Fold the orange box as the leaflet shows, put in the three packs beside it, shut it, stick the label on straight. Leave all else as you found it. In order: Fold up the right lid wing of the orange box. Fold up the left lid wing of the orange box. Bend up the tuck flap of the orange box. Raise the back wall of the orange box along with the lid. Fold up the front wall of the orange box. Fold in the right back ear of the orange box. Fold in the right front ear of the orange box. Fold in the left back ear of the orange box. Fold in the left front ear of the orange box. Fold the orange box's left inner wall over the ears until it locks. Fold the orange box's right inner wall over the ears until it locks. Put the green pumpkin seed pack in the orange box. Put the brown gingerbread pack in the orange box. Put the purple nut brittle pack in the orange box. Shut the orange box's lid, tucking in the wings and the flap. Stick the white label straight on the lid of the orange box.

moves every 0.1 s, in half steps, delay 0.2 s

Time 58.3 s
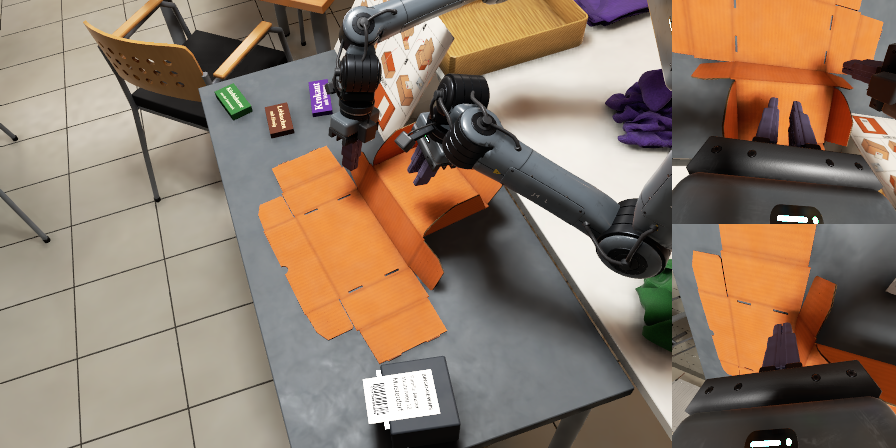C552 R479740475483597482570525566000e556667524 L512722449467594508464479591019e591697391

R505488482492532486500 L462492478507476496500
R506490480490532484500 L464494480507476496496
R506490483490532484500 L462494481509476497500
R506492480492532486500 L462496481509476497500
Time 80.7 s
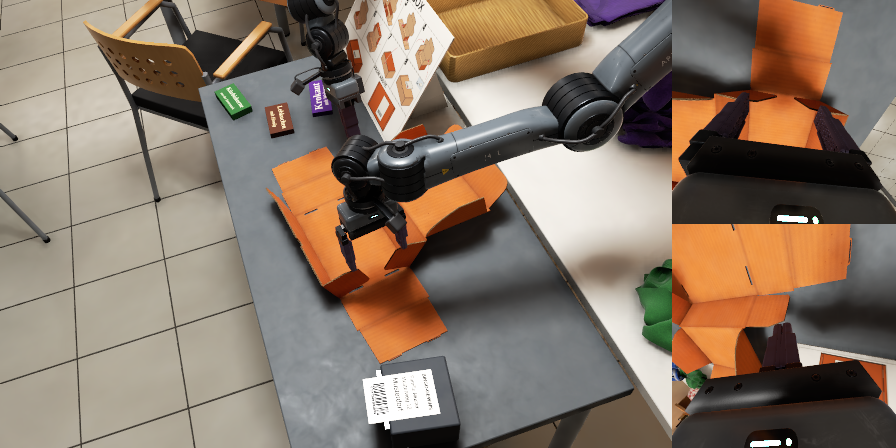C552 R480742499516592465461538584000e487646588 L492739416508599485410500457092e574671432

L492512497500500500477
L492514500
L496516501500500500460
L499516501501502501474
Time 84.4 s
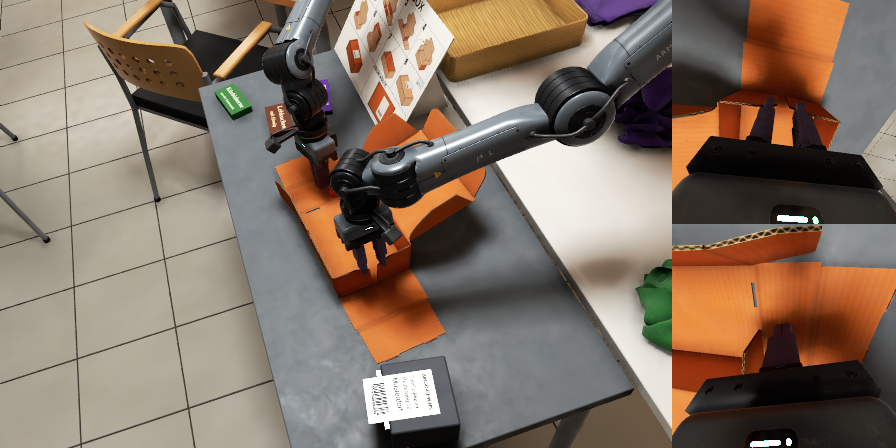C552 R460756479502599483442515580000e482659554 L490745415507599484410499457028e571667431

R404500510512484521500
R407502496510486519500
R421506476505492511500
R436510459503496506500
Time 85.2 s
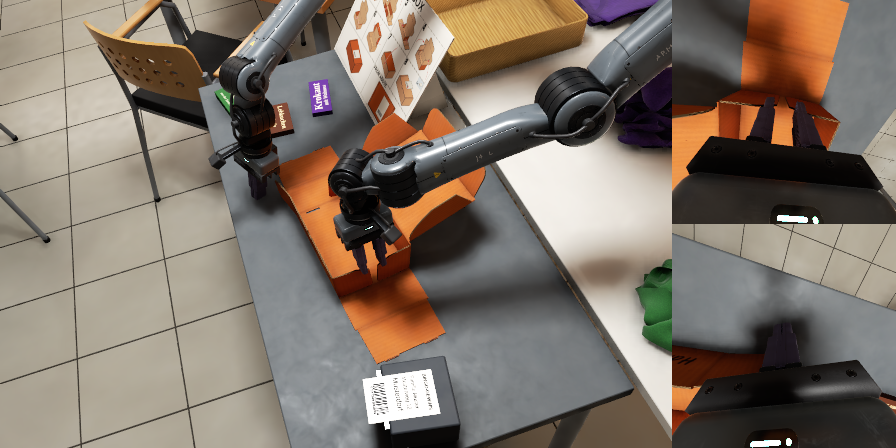C552 R427757472485598492429495570000e481654529 L489745415507599484410499457028e571668431

R566500534500508500500
R573498532499508499500
R578500511499510499500
R575500491499510499500
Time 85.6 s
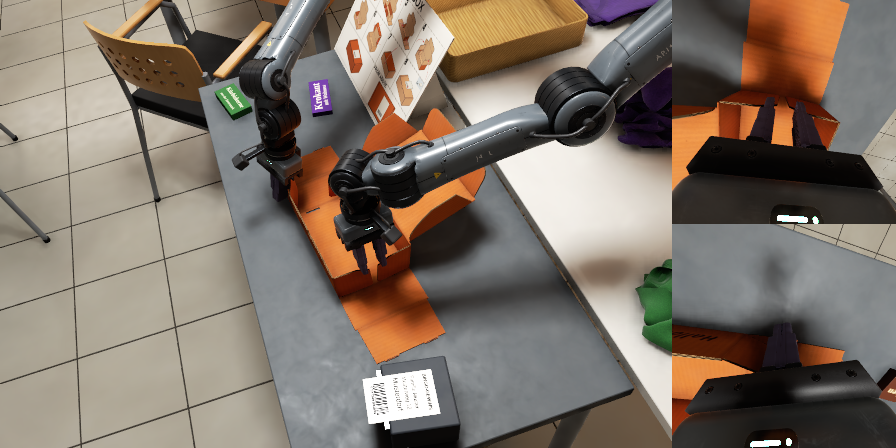C552 R441757472484598492432495573000e481657537 L490745415507599484410499457027e571667431

R570500471499510499500
R560502456499508499500
R543502441499506499500
R522504434
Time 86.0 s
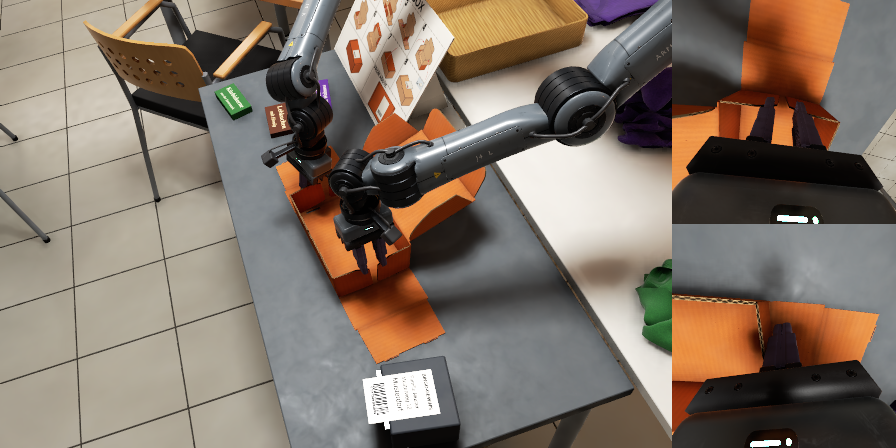C552 R456757469484598492438496578000e482660543 L490745415507599484410499457027e571667431

R503504434
R488502445
R486502466
R493500487
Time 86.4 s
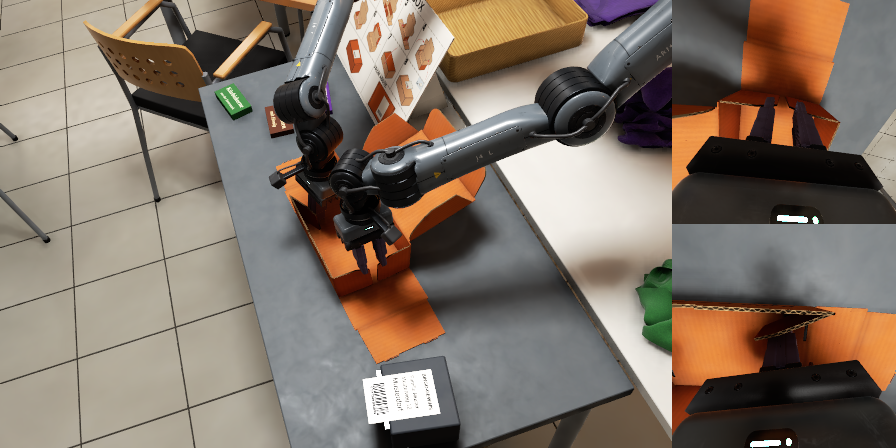C552 R459757454484598492439497579000e485661530 L490745415507599484410499457028e571667431

R502500525
R507498571
R498500602500498500500
R473500604501496499500
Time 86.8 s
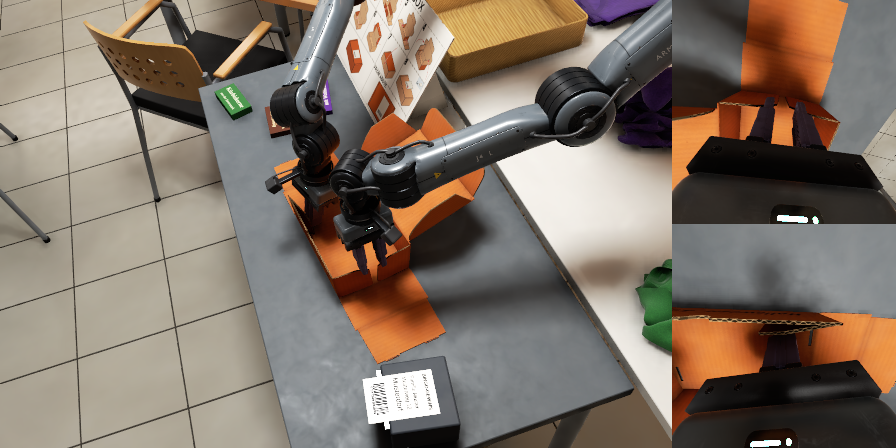C552 R458757453484598492439497579000e486661526 L490745415507599484410499457028e571667431

R462500598501500496500
R466500600500510494500
R476500607502518493500
R478498610503522492500
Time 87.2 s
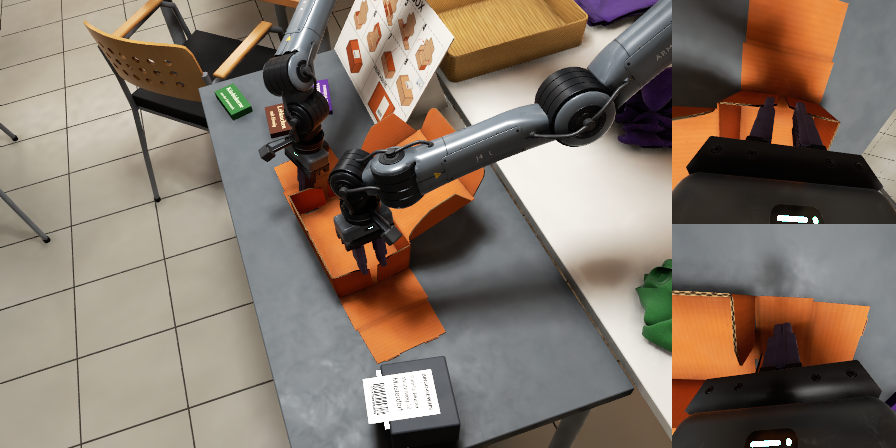C552 R453757474485599492439497579000e481659546 L490745415507599484410499457028e571668431

R480502609503522492500
R477510606502520493500
R483510580500514494500
R492504538
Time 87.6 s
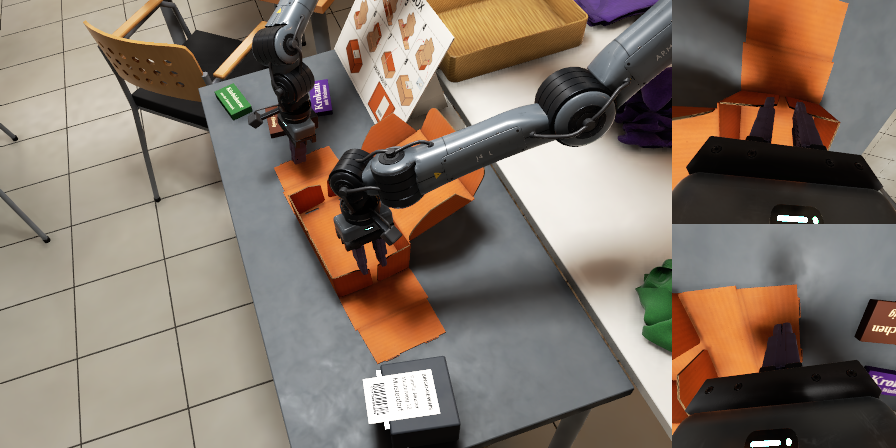C552 R447757500490599496453499588000e481655562 L490745415507599484410499457028e571668431

hold
R503502500
R503502503
R506510503
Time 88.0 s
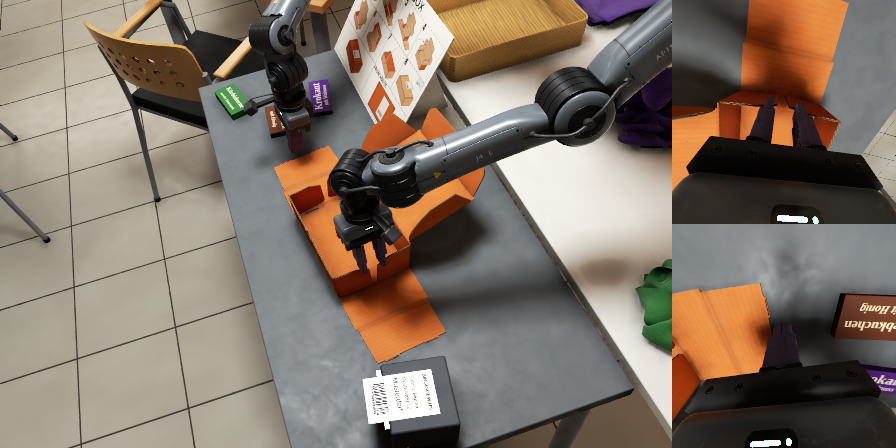C552 R445758508492600496457500590000e481654569 L489745415507599484410499457028e571667431

R510522502500502500500
R514524495500504500500
R516514488
R513494485497500497500
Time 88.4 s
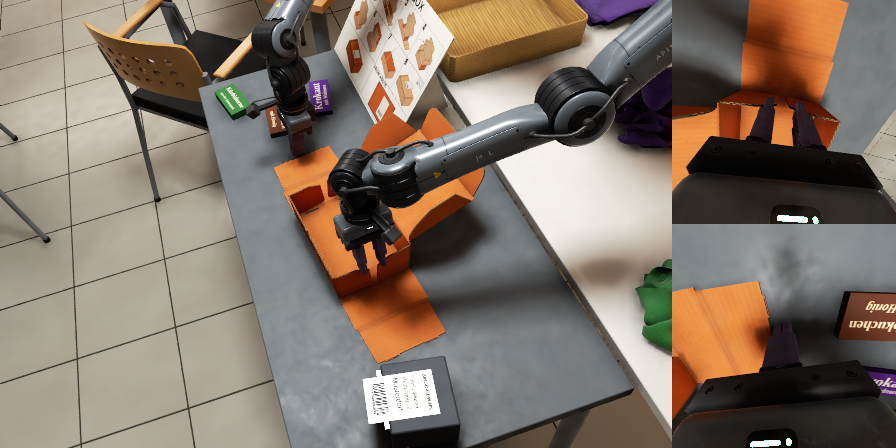C552 R446761508492600496458500591000e482655568 L489745415507599484410499457028e571667431

R512472486490498496500
R510456482485498493500
R513454476480498491500
R518458466479496490500
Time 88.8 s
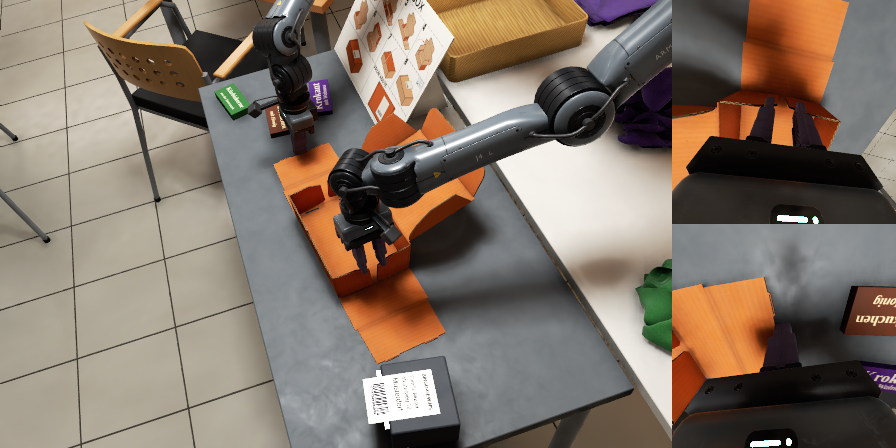C552 R448757506494600492458504591000e482654569 L489745415507599484410499457028e571667431

R522462459479496490500
R525472451480498491500
R529488444482498493500
R531492443486498494513
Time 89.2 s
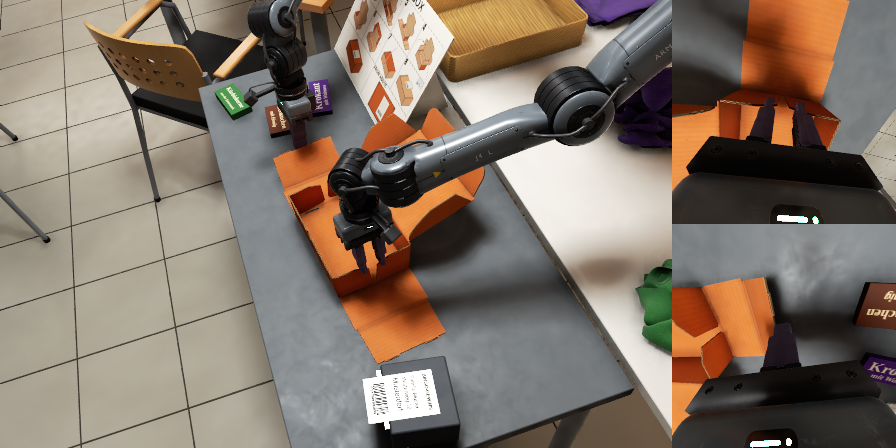C552 R450748500500598479458519589000e482651574 L489745415507599484410499457028e571667431

R528482448493498496500
R522472457497498497532
R516466468
R513468473497500500540
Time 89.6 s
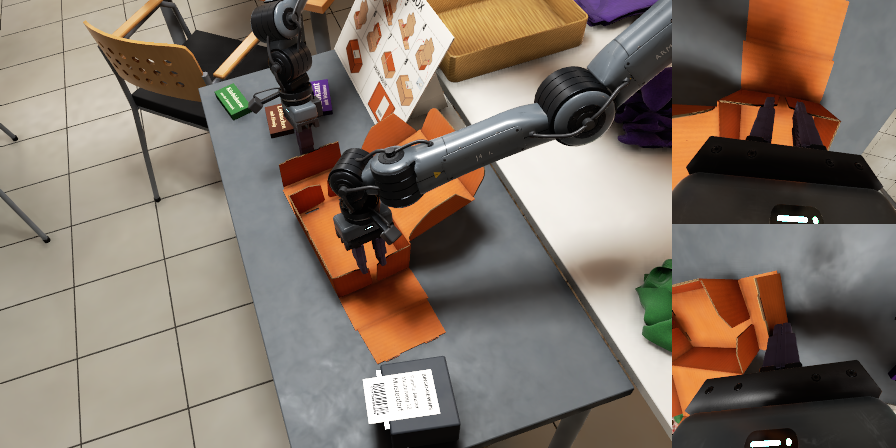C552 R455745489504596472457527586000e482652572 L489745415507599484410499457028e571667431

R515476469496500499540
R522486457494500497540
R529496441490500496532
R528506440492500500513
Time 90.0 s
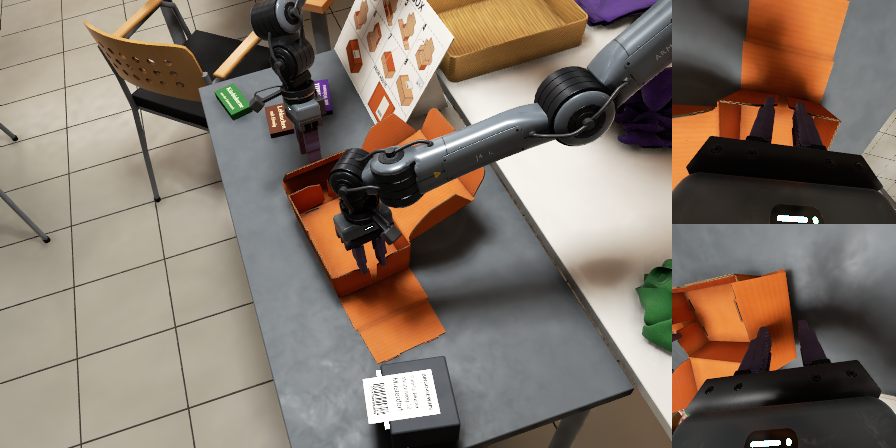C552 R459738481505595470457530585047e480651569 L489745415507599484410499457028e571667431

R521516447496500507500
R511524456500502517491
R503528466504504524500
R499530473507504530494
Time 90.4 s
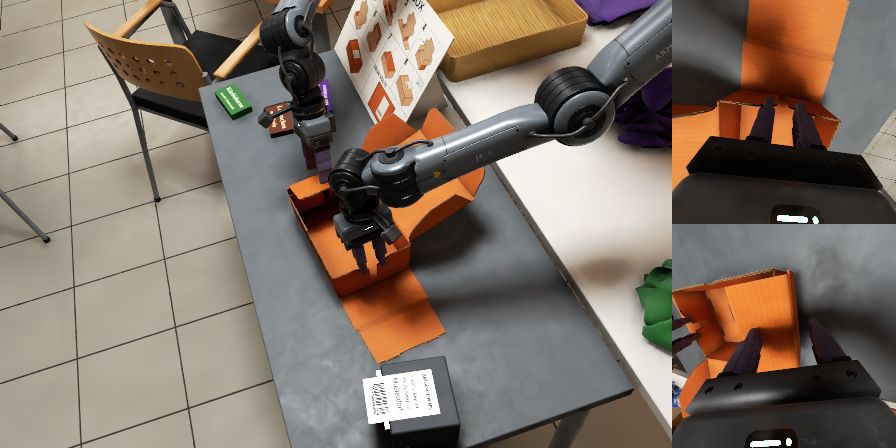C552 R463740468502594465456532584063e481655563 L489745415507599484410499457028e571667431

R493530479508506534500
R490528487511508534493
R490526493511508534500
R489524497509510533491
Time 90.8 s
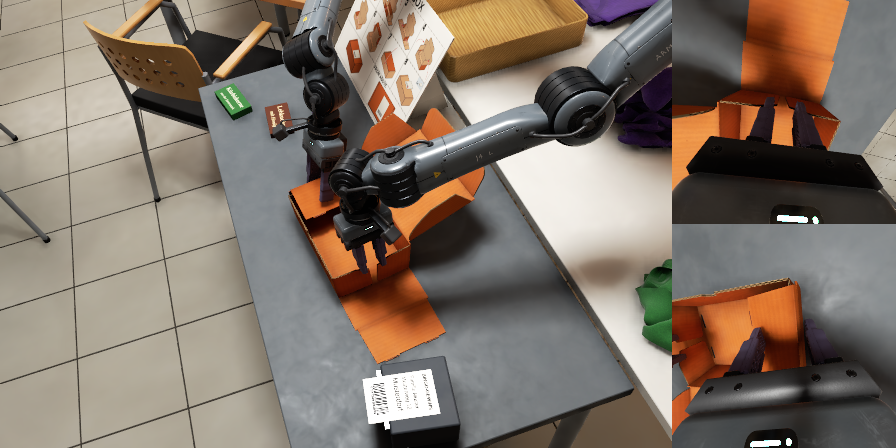C552 R462746462480593470454518587051e483660557 L489745415507599484410499457028e571667431

R489524503508510528500
R490522507510508521492
R493520513511508514500
R496516510511508509492
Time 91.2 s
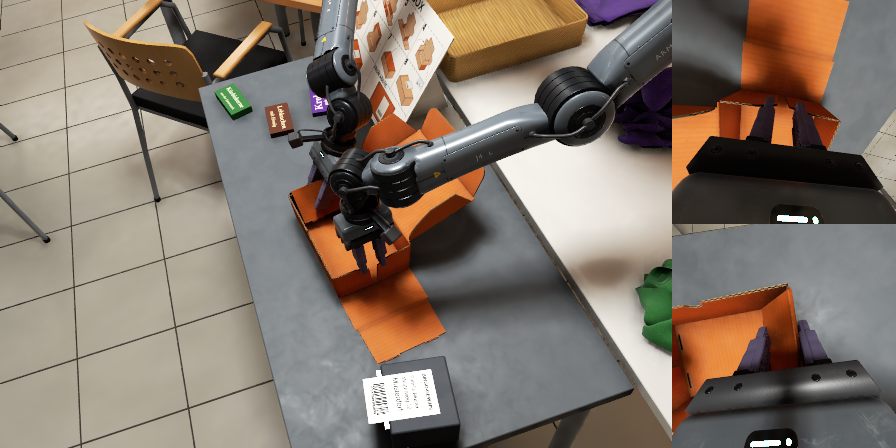C552 R459750462457588479458501591036e485663552 L489745415507599484410499457028e571667431

R497514514511506506500
R498516513511508506490
R497520514513508504500
R497518511510508504500
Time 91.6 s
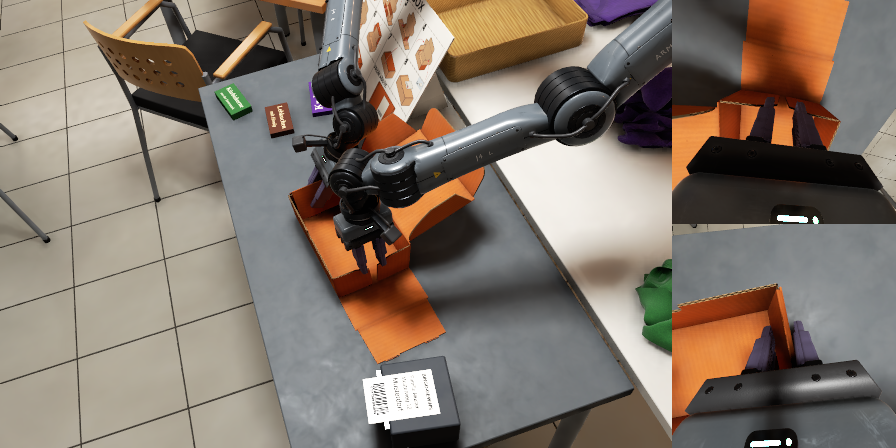C552 R458752464451586487462492592028e486665549 L489745415507599484410499457028e571667431

R500516508
R501514507504502501500
R503512506504502501495
hold
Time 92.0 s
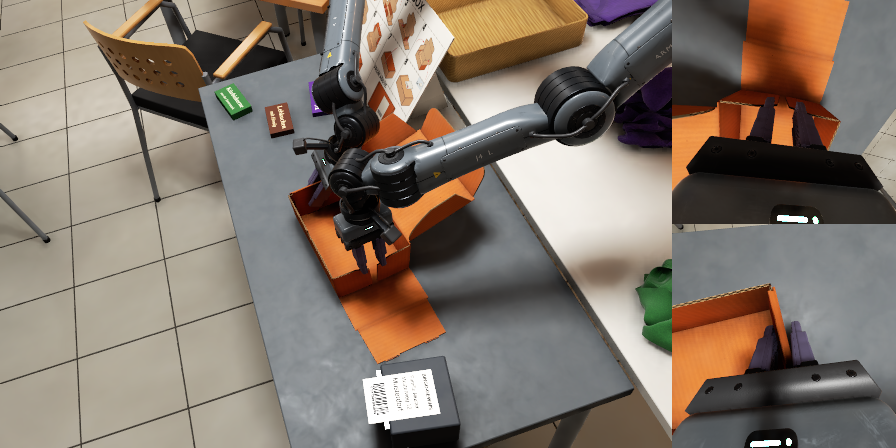C552 R457753466449585493466487593023e487667546 L489745415507599484410499457028e571667431

hold
hold
hold
R504516504
